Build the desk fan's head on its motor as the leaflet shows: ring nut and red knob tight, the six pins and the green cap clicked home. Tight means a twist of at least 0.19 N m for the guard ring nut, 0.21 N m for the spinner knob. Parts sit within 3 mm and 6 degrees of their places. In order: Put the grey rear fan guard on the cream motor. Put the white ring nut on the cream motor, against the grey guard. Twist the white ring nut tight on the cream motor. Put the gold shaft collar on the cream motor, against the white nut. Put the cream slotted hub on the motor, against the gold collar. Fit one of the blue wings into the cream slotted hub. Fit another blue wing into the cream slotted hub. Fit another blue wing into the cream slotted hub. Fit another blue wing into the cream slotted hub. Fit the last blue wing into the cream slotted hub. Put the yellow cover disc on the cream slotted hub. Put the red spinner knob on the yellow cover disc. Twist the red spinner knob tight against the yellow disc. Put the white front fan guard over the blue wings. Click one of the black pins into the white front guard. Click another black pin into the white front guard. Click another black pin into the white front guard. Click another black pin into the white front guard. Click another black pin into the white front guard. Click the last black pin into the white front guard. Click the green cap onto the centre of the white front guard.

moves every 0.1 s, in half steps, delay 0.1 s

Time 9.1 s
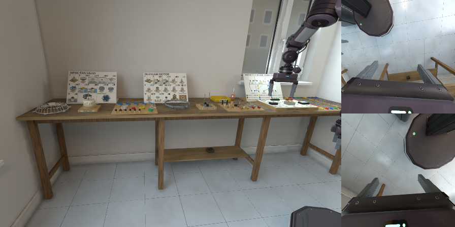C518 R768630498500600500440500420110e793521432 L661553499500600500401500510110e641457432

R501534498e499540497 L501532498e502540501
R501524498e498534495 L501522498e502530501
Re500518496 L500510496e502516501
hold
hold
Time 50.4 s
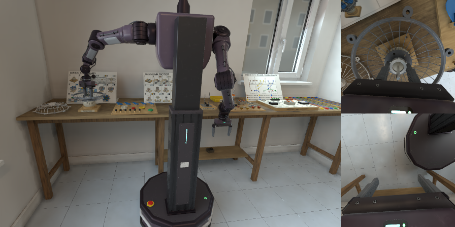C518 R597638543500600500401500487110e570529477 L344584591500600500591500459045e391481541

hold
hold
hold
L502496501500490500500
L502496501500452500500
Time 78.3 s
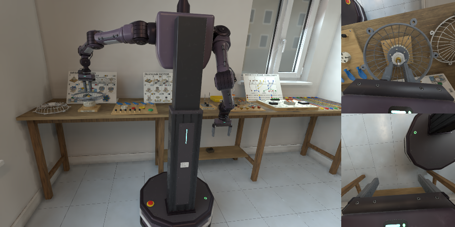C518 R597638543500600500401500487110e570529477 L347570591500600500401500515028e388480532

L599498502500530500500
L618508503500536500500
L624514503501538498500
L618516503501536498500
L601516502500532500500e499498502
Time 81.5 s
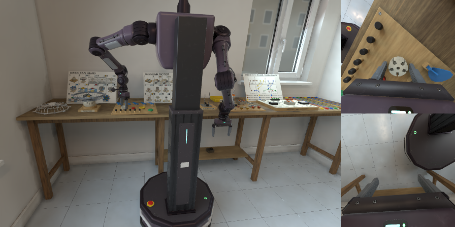C518 R597638543500600500401500487110e570529477 L412604593500600500435500576054e391491536

L503498499500500500490
L501498498500500500490
L501498498500500500490
hold
L503498499
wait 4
L501484498
L501466498
L501444498
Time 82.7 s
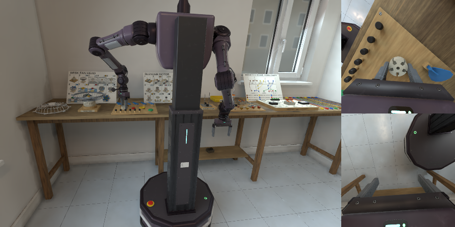C518 R597638543500600500401500487110e570529477 L412603593500600500435500576051e391491536

L500432500
L490442498500504500500
L475454498500506500500
L448454496500512500500
L424446495500518500500
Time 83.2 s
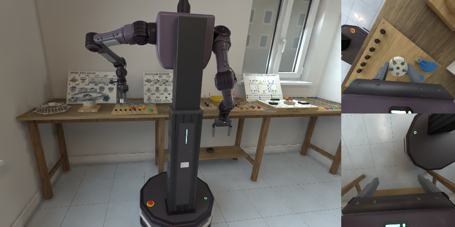C518 R597638543500600500401500487110e570529477 L407587593500600500438500578051e387484529

L411440496500522500500
L409440495500522500500
L422450496500518500500
L432464496499516502500
L424474497499518502500
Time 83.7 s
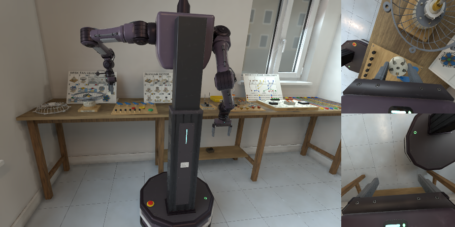C518 R597638543500600500401500487110e570529477 L384573592501600500454500589051e385479523

L406478496500522500500
L393480493500524500500
L388480493499526502500e505492530
L398480495501524503500
L415482497501522503500
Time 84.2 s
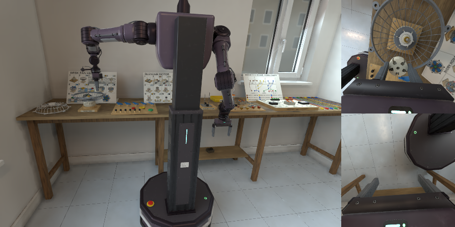C518 R597638543500600500401500487110e570529477 L357568591501600500474500597051e386477529

L439492496499516502500
L460498497499510502500
L482504497
L496506498
L501504498
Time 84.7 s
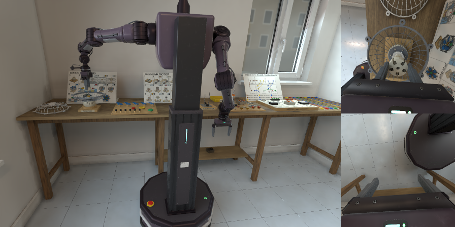C518 R597638543500600500401500487110e570529477 L344567591500600500484500599051e388478536

hold
hold
hold
L503500497
L503502497
L503502497
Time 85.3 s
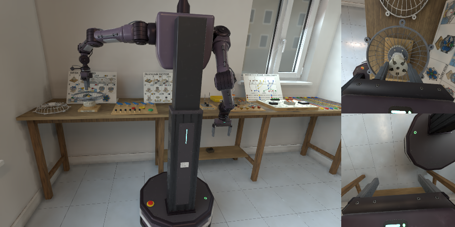C518 R597638543500600500401500487110e570529477 L344568591500600500484500599051e388479536

L503502499
L503502499
L503502499
L503504499502502501500
L503506499
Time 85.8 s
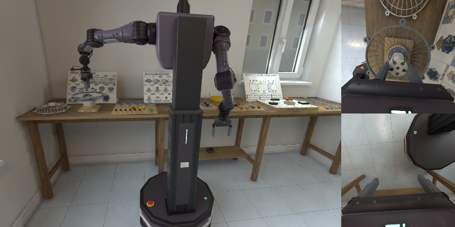C518 R597638543500600500401500487110e570529477 L344570591500600500484500599051e389479536

L503508499500500500500
L503508499
L503508499
L503508499
L503508499
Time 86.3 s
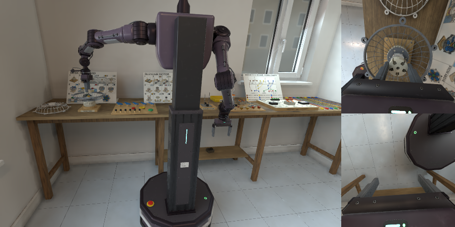C518 R597638543500600500401500487110e570529477 L344572591500600500485500599051e389481537

L503508499
L503510499
L503510499
L503508499
L503508499
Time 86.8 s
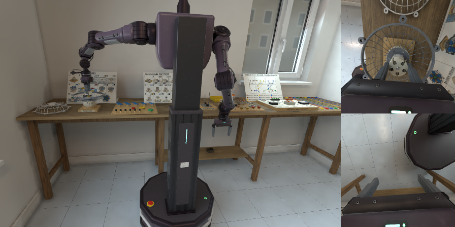C518 R597638543500600500401500487110e570529477 L344575591500600500485500599051e390482538

L503506499
L503504499
L503502499
hold
hold
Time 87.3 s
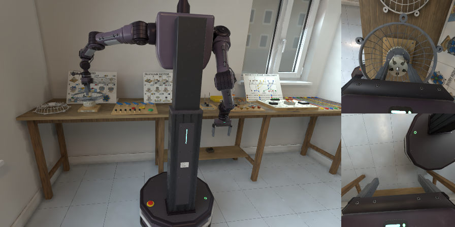C518 R597638543500600500401500487110e570529477 L344577591500600500485500599051e390483539

hold
L503498499500500500514
L503498499500500500510
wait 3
L502498496
L502494496
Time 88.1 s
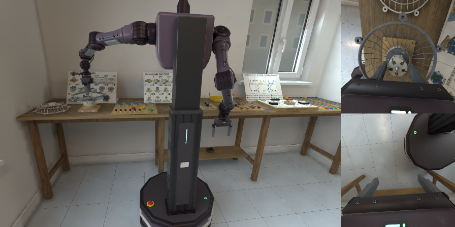C518 R597638543500600500401500487110e570529477 L344578591500600500485500599061e390483539

L502484496
L503470497
L503456497
L503454499
L503466497
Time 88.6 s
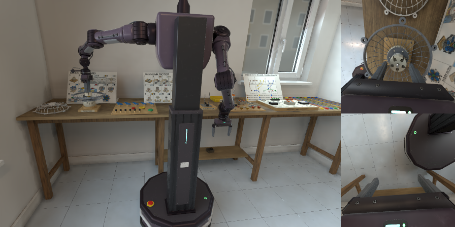C518 R597638543500600500401500487110e570529477 L344571591500600500485500599061e389480537

L503480497
hold
L503496499
hold
hold
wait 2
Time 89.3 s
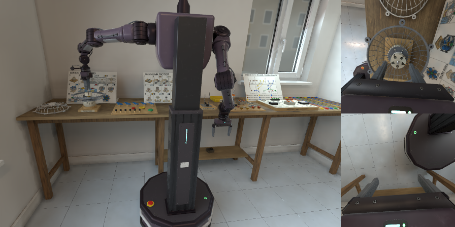C518 R597638543500600500401500487110e570529477 L344567591500600500485500599061e388479536

B500506500
B500517500
B500530500
B499540500
B499546500
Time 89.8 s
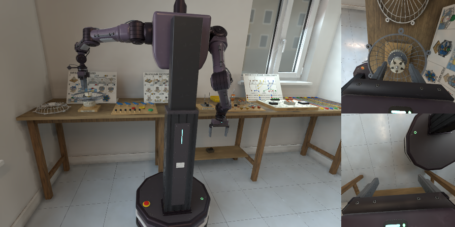C518 R589638542499600500401499487110e563529476 L336567590500600500485500599061e382479535

B499550500
B499551500
B499548500
B500542500
B500534500
